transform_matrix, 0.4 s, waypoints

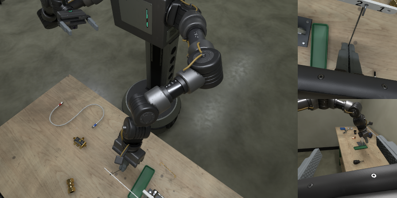R 423 -34 371, 21 98 -7, 94 -18 28, 110. L 709 409 121, 47 -1 -88, -1 -100 0, 1. Camera 797 613 868, -44 -35 -83, -61 79 -1
right matrix: -0.261 0.942 0.211 0.423 0.125 -0.184 0.975 -0.034 0.957 0.280 -0.070 0.371; gripper: 0.110
left matrix: 0.883 -0.007 0.469 0.709 -0.005 -1.000 -0.006 0.409 0.469 0.003 -0.883 0.121; gripper: 0.001

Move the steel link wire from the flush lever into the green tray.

right matrix: -0.260 0.942 0.211 0.424 0.125 -0.183 0.975 -0.034 0.957 0.280 -0.070 0.371
left matrix: 0.982 -0.001 0.190 0.693 -0.002 -1.000 0.005 0.409 0.190 -0.005 -0.982 0.137; gripper: 0.000
